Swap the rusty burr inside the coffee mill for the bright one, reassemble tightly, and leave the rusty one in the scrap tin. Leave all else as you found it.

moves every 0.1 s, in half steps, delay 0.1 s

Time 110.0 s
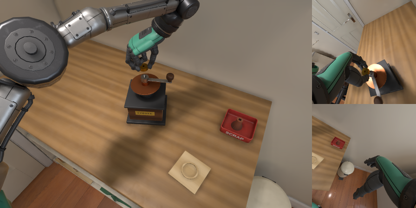C551 R557571253500600501570500572096t515488623i521606624m504606625r487607622l472604602e572564166 L484593368499600500600501503019t514471624i523437625m505436625r490457556l478459551e447541313

L497520500
L499514499
L500512500
L500510500
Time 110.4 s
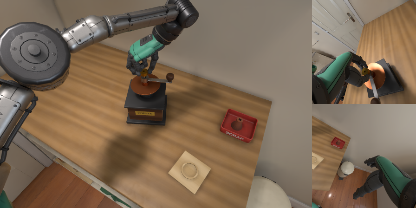C551 R557571253500600501570500572096t515488623i521606624m504606625r487607622l472604602e572564166 L484598368498600500600502503019t514471624i523437625m505436625r490457556l478459551e446544314

L500506500
hold
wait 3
L499502499500502497500t503475491i498513495m500512494
L500504497501506496500i498514495m500513494
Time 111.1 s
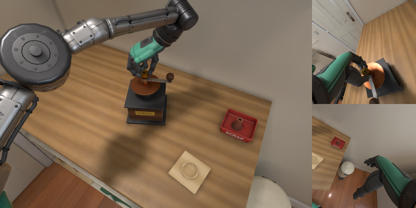C551 R557571253500600501570500572096t515488623i521606624m504606625r487607622l472604602e572564166 L484599368498600500600502503019t514471624i523437625m505436625r490457556l478459551e446545314

L500504497500518497500
L501502499499534499500t502474490m500512495
L500502500499566499500
L499504499499596499500e411478514
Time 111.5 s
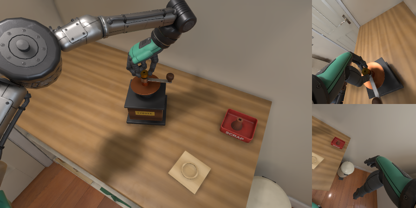C551 R557571253500600501570500572096t515488623i521606624m504606625r487607622l472604602e572564166 L484600368500600500600500491019t516471624i523437625m506437625r490457556l478459551e442542315

L499504499500612500500e387496519
L500504497500614500500e383518520
L500504497500614500500e377538518
L500504497500616500500
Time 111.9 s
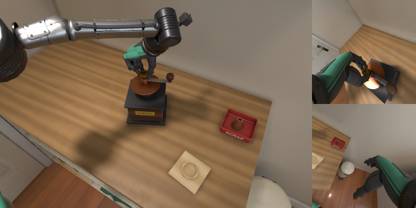C551 R557571253500600501570500572096t515488623i521606624m504606625r487607622l472604602e572564166 L484599368500600500569500428019t515471624i523437625m506437625r490457556l478459551e422540318

L499504499500616500500
L497504497499616499500
L497506497499614499500
L497506497500614500500
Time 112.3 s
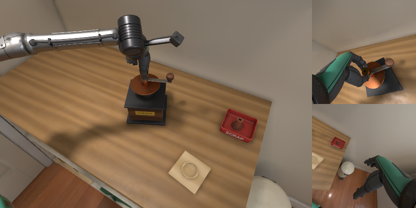C551 R557571253500600501570500572096t515488623i521606624m504606625r487607622l472604602e572564166 L484599368500600500496500400019t515470624i523437625m506437625r490457556l478459551e400549318

L497506497500612500500
L497506497500608500500e467526491
L497506500499604499500
L497504500499604499500
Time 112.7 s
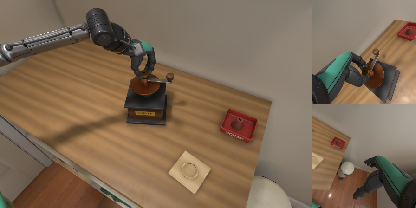C551 R557571253500600501570500572096t515488623i521606624m504606625r487607622l472604602e572564166 L484599368500600500421500439019t515470623i523437625m506436625r490457556l478459551e388558316

L497504500500606500500
L497504500500608500500
L496504501500610500500
L496504501499614501500
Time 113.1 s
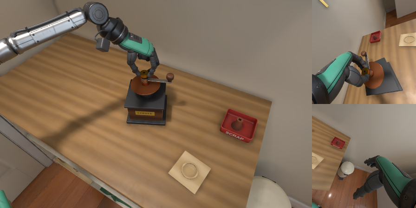C551 R557571253500600501570500572096t515488623i521606624m504606625r487607622l472604602e572564166 L484599368500600501400500498019t515470623i523437625m506436625r490457556l478459551e394558319

L499502501499614501500
L499502501499612501500
L499502501500600500500
L499502501500582500500
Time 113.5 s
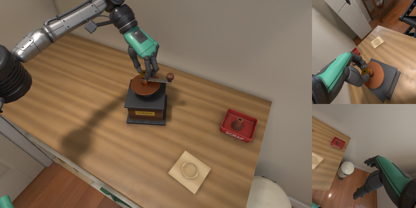C551 R557571253500600501570499572096t515488623i521606624m504606625r487607622l472604602e572564166 L484599368500600500428500569019t515470623i523437625m506436625r490457556l478459551e417559324

L499500501499556501500
L499500501499528501500
hold
hold
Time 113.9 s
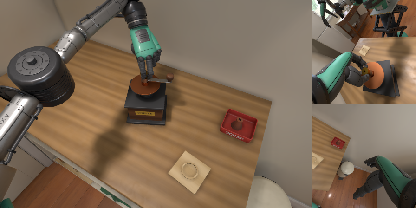C551 R557571253500600501570500572096t515488623i521606624m504606625r487607622l472604602e572564166 L484600368501600499462501593019t515470623i523437625m506436625r490457556l478459551e439560321

Lt502480493i498512496m500511496
L499502499501498501500t501492498i499505499m500504499
Lt500501500i500499500m500499500
L499500501500494500500t500501500
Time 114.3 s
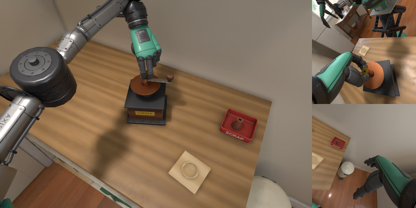C551 R557571253500600501570500572096t515488623i521606624m504606625r487607622l472604602e572564166 L484600368500600500462500593020t515471624i523437625m506436625r490457556l478459551e438560322

L499502501500476500500t500501500i500498500m500498500
L499502501500452500500t500501500i500498500m500498500e410492513
L497500500500422500500t500504500i500495500m500495500r500500501l500500501
L499500499501400499500t501506500i500493500m500494500r500502504l500501503e350494497
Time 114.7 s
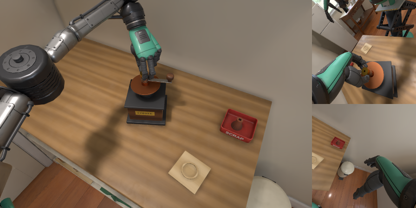C551 R557571253500600501570500572096t515488623i521606624m504606625r487607622l472604602e572564166 L484600368499600500442499582025t514473624i523433626m506433625r490457556l478459551e422559324

L499500499500386497500i500494500r500501504l501503504
L499500496500384497500i500497500r500502506l501502505
L501498496500386497500i501500500m501500500r500501505l500501503e392504468
L503498497500388497500t500500501i500501500r500500504l500500502
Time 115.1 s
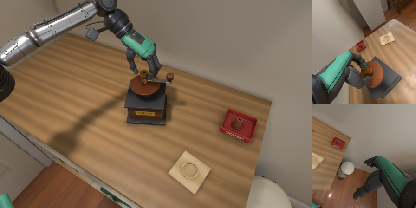C551 R557571253500600501570500572096t515488623i521606624m504606625r487607622l472604602e572564166 L483600368498600500404499527036t515478624i523427626m506427625r490459560l479461555e401560321

L503498497501392496500r500500502l500500502
L501500499501396499500r500500502
L501498499501398499500l501500502e489488492
L503498500500396500500r500500502l501500502
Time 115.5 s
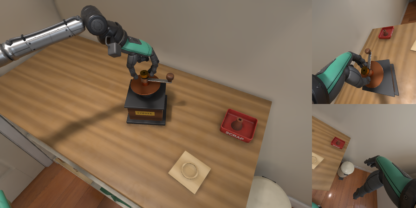C551 R557571253500600501570500572096t515488623i521606624m504606625r487607622l472604602e572564166 L483600368500600500416500445036t515479625i524428626m507428625r490459565l478461558e388559316

L503498500500394500500
L503498500501388501500
L501500501501384501500e578454517
L501498501501384501500
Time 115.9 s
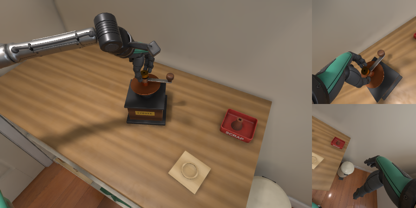C551 R557571253500600501570500572096t515488623i521606624m504606625r487607622l472604602e572564166 L484600368500600499467499406035t515479625i524428626m507428625r490459566l479461559e393555318

L501496501501384501500e603456511
L500498500500384503500
L500500500499382501500
L501500499499382501500e615498500
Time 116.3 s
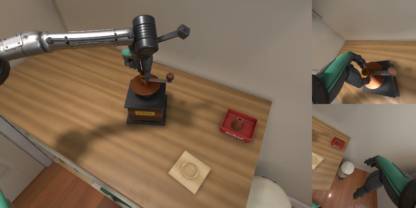C551 R557571253500600501570499572096t515488623i521606624m504606625r487607622l472604602e572564166 L484600368501600501546500411035t515479625i524428626m507428625r490459566l479461559e412547320

L501500499499384501500
L501500499497384503500e613502481
L500502497499396501500e606490471
L501496499500418500500e591484466
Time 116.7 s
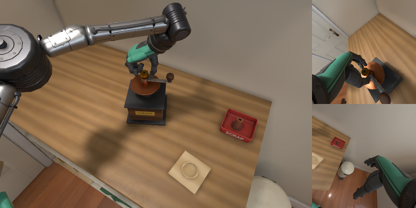C551 R557571253500600501570500572096t515488623i521606624m504606625r487607622l472604602e572564166 L484601368500600500596500474035t515478625i524428626m507428625r490459566l479461559e435548319

L500494500501446499500e563492475
L500494500501474499500
L499498501500492500500
L499500501
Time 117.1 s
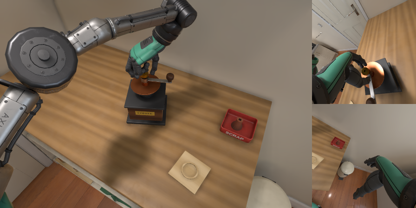C551 R557571253500600501570500572096t515488623i521606624m504606625r487607622l472604602e572564166 L484600368500600500599500516035t515478625i524428626m507428625r490459566l479461559e448546314

hold
hold
hold
L499500499t500494500i500506500m500505500
L500502500500502500500
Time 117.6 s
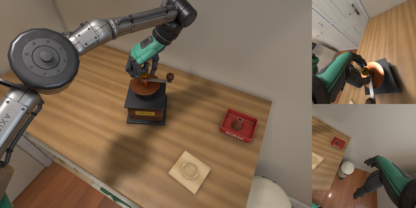C551 R557571253500600501570500572096t515488623i521606624m504606625r487607622l472604602e572564166 L484600368500600500599500516035t515478625i524428626m507428625r490459566l479461559e449546314

L500502500500504500500t500494500i500506500m500505500
L500500500500504500500t500495500i500506500m500506500
L500498500500504500500t500499500i500501500m500501500
L500500500500512500500t501489497i499505498m499505498r500500498l500500499e487498504
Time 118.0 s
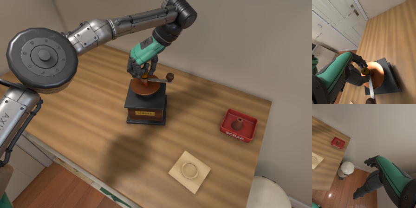C551 R557571253500600501570500572096t515488623i521606624m504606625r487607622l472604602e572564166 L484600368500600500599500514024t515473625i524434626m507433626r490459566l479461559e448546314

L500500500500536500500t502478492i499510496m499509495r500500497l500500497
L499500499500562500500t502472489i498514495m499513494l501500497
L497500497500586500500r500500497e424464510
L496500499500602500500i498514496m500513495r500500497l501499497e403478514
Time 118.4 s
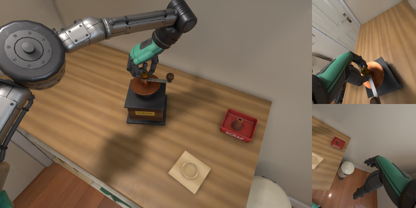C551 R557571253500600501570500572096t515488623i521606624m504606625r487607622l472604602e572564166 L484601368500600500600500491019t516470624i524436625m506435625r490459564l479461557e442542315

L497500500499610499500e390494516
L497500500500612500500r500500497e380518517
L499500499500612500500r500500497l500500498e379538516
L499500499500612500500e384558513
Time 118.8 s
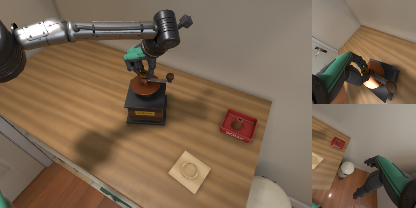C551 R557571253500600501570500572096t515488623i521606624m504606625r487607622l472604602e572564166 L484600368500600500566500425019t516470624i524436625m506436625r490459561l479460554e421541318

L497500500500612500500t500474490r500499497l500499498
L497500500500612500500
L497502500499612499500
L497502500499612499500m500512495r499499499l500499499
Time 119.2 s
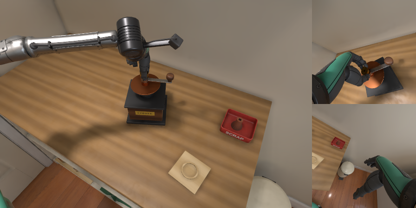C551 R557571253500600501570500572096t515488623i521606624m504606625r487607622l472604602e572564166 L484600368499600500493500400019t516470624i524436625m506435625r491459558l479459552e399552319

L497502500499608499500e446534484
L497502500499604499500
L499502501499602499500r500499499
L499502501499602499500
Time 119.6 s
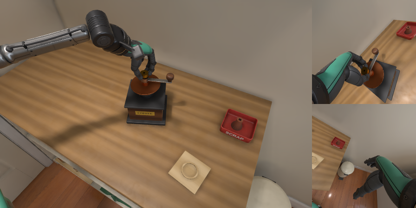C551 R557571253500600501570500572096t515488623i521606624m504606625r487607622l472604602e572564166 L484600368500600500426500433019t516469624i524436625m506435625r490458557l479458551e388559316

L499500501497604500500
L499500501499606501500e557492522
L499500501500610500500
L500500500500612500500
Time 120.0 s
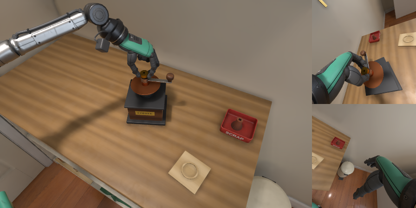C551 R557571253500600501570500572096t515488623i521606624m504606625r487607622l472604602e572564166 L483600368499600500400499499019t516469624i524436625m506435625r490457556l479458551e394559319

L500500500500612500500e623492525
L499498501500610500500
L500498500500598500500
L500498500499578501500
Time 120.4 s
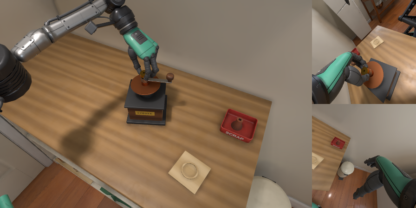C551 R557571253500600501570499572096t515488623i521606624m504606625r487607622l472604602e571564166 L483600368500600500429500570019t515469624i524436625m506435625r490457556l479458551e417558323

L500498500500554503500
L500498497501528501500
hold
L499496499
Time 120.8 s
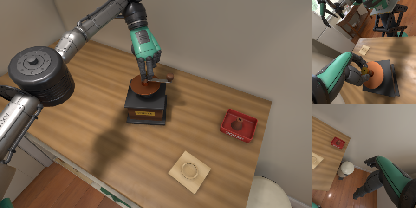C551 R557571253500600501570500572096t515488623i521606624m504606625r487607622l472604602e571564166 L484601368501600499462501593019t515470624i524436625m506435625r490457556l479458551e438560322

hold
hold
L499496499501498501500t501485496i498508498m500507498
Lt500499500i500501500m500501500
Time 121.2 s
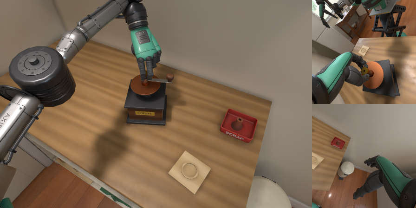C551 R557571253500600501570500572096t515488623i521606624m504606625r487607622l472604602e571564165 L484601368500600500463501593019t515470624i524436625m506435625r490457556l479458551e438560321

L499498499500498500500t500501500i500499500m500499500
L500498500500494500500t500501500i500498500m500498500
L500500500500476500500t500501499m500498499
L499500501501452501500t500501500i500497500m500497500
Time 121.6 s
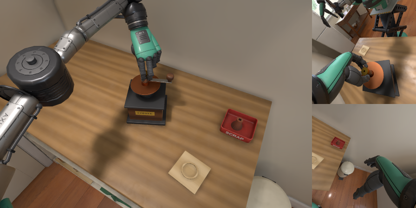C551 R557571253500600501570500572096t515488623i521606624m504606625r487607622l472604602e571564165 L484600368500600500461500592023t515473625i524435626m506433625r490457556l479458551e437560322

L497500500500422500500t500506500i500493500m500494500r500502502l500501502e369488509
L497500497501400499500m500496500r500501504l500502505
L499502496500386497500t500504500i500496500l500501504
L500498497500384497500r500501506
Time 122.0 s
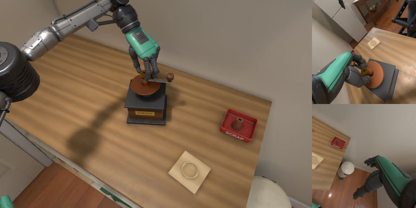C551 R557572253500600501570500572096t515488623i521606624m504606625r487607622l472604602e572564166 L483601368499600500422499563034t515477624i524428626m506428625r490459558l478460553e414558323

L500498497500386497500i499501500l500500502e396500469
L501500499501388499500r500501505
L503500497501392499500r500500502
L501500499501396499500r500500502l500500502
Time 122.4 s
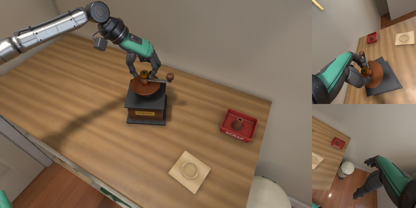C551 R557571253500600501570500572096t515488623i521606624m504606625r487607622l472604602e572564166 L483601368499600500401499487035t515478624i524428626m506428625r490460564l478460556e392559318

L501498499501398499500
L501498501501396499500
L503498500501394499500l501500501
L501498501500388500500
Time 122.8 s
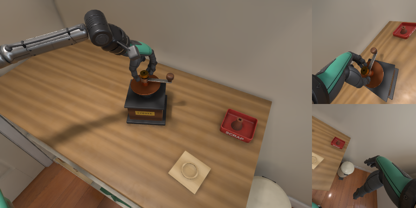C551 R557571253500600501570500572096t515488623i521606624m504606625r487607622l472604602e572564166 L483601368500600500434500425035t515478624i523428626m506428625r490460566l478460558e388558316

L501500501500384500500
L501498501501382501500l500501501e596456518
L501500501500384503500
L500498500500384503500e613462507
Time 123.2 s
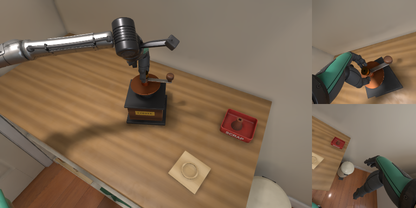C551 R557571253500600501570500572096t515488623i521606624m504606625r487607622l472604602e572564166 L484601368501600500507500400035t515478624i523428626m506428625r490460566l479460559e402552320

L500500500499384501500
L500498500499382501500e619490498
L501500499499384501500
L501500499499384501500e612506485
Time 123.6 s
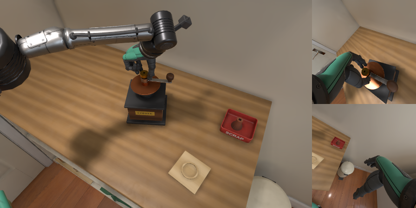C551 R557571253500600501570500572096t515488623i521606624m504606625r487607622l472604602e572564166 L484601368501600500584500446035t515478624i523428626m506428625r490460566l478461560e429547320

L501502499499396501500e607494473
L501498499499416501500e594490466
L500494500500446500500e567494473
L500494500501474499500
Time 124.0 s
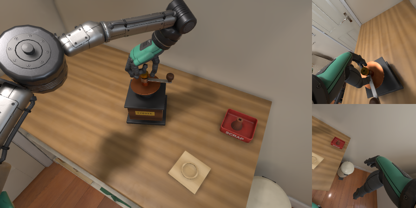C551 R557571253500600501570500572096t515488623i521606624m504606625r487607622l472604602e572564166 L484601368499600500600501505035t515478624i523428626m506428625r490460566l478461560e445547316

hold
hold
hold
hold
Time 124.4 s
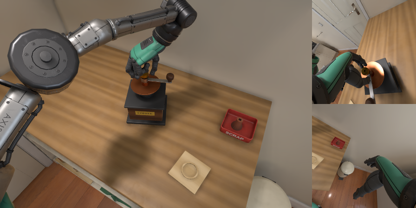C551 R557571253500600501570500572096t515488623i521606624m504606625r487607622l472604602e572564166 L484600368500600500599500517035t515478624i523428626m506428625r490460566l478461560e449546314

Lt500498500i500503500m500501500
L499498501500502500500t500495500i500506500m500507500
L497498500500504500500m500509500
L497498500500504500500t500496500i500506500m500504500
L500500500500506500500t500496500i500505500m500499500
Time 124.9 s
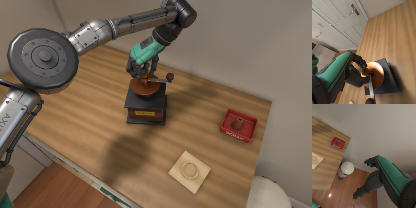C551 R557571253500600501570500572096t515488623i521606624m504606625r487607622l472604602e572564166 L484600368500600500599500515026t515475624i523433626m506433625r490460566l478461560e448546314

L500500500500512500500t500501500i500501500m500501500
L501500499500534500500t501491497i500505498m500506498r500500499l501500499e469484506
L499500499500560500500t502480494i499510496m499511496r500500497l501500497
L499500499500588500500t502473490i498514495m499513495e422468511
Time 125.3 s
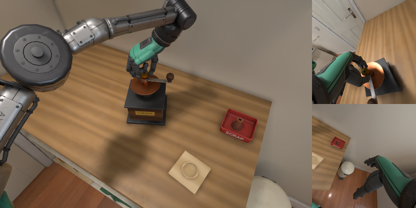C551 R557571253500600501570500572096t515488623i521606624m504606625r487607622l472604602e572564166 L484600368500600500600500504023t516473624i524436626m507435625r490460566l479461559e445544315

L499500499500604500500r500500497l501500497
L500500497500610500500t501474491i498513496r500500497l501500497e394492514
L499500496500612500500m500512495r500500497e383518517
L497500497499612499500t500475491r500500497l500500498e379544519
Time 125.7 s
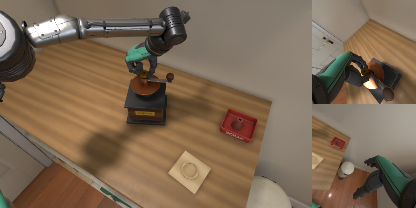C551 R557571253500600501570500572096t515488623i521606624m504606625r487607622l472604602e572564166 L484600368500600500580500440019t517471624i524437625m506436625r490460562l479461556e427539317

L497500497499612499500t499475491r500500497l500500498e380556512
L497500497500612500500
L496502499500612500500
L496502499500612500500r500499498l500499499
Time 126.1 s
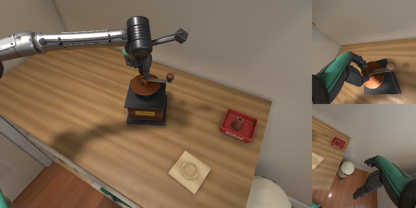C551 R557571253500600501570500572096t515488623i521606624m504606625r487607622l472604602e572564166 L484600368500600500513500401019t517470624i524437625m506436625r491460559l479461553e404549319

L496502499500612500500
L496502499500610500500
L494502500499606499500t499476491i497514495m500514494r499499499l500499499
L496502501497602500500
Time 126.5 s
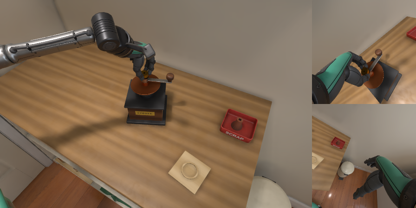C551 R557571253500600501570500572096t515488623i521606624m504606625r487607622l472604602e572564166 L484600368499600501432500427019t517470624i524437625m506435625r491459557l479460552e388559316

L496502501497602500500e511504505
L496502501499604499500t499476491i498514495r500498499l500499499
L496502501499606499500
L497500503497608500500
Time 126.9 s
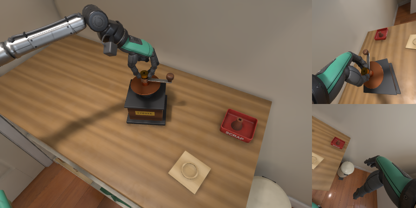C551 R557571253500600501570499572096t515488623i521606624m504606625r487607622l472604602e572564166 L484600368499600501402500481019t516470624i524437625m507435625r490458556l478459551e391560318

L497500503497610500500e601492528
L497500503497612500500
L499498504500610500500
L499498504499600501500
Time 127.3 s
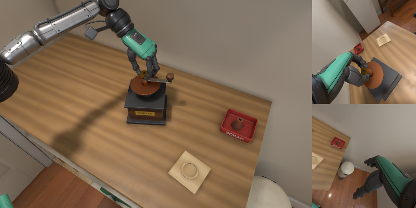C551 R557571253500600501570500572096t515488623i521606624m504606625r487607622l472604602e572564166 L483600368500600500416500555019t516470624i524437625m507435625r490457556l478458550e410559323

L500498503499580501500
L500498500499554501500
hold
L500498500499508501500
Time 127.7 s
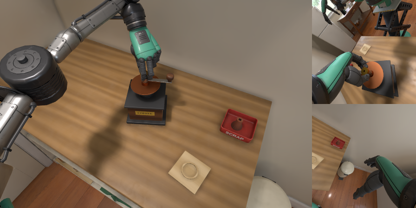C551 R557571253500600501570499572096t515488623i521606624m504606625r487607622l472604602e572564166 L483601368500600500459500591019t516470624i524437625m507435625r490457556l478458550e435560322

hold
hold
L500498500
L500498500500498500500t499487496i498508498m499508497
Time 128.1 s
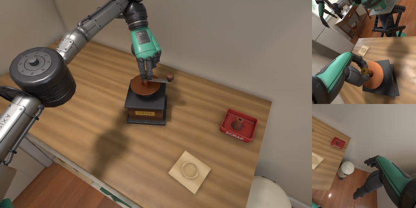C551 R557571253500600501570500572096t515488623i521606624m504606625r487607622l472604602e572564166 L483601368500600500463500593019t516470624i524437625m507435625r490457556l478458550e439561322

Lt500499500i500501500m500501500
L500498500500496500500t500501500i500499500m500499500
L500498500t500501500i500499500m500498500
L499498501500488500500t500501500i500498500m500498500
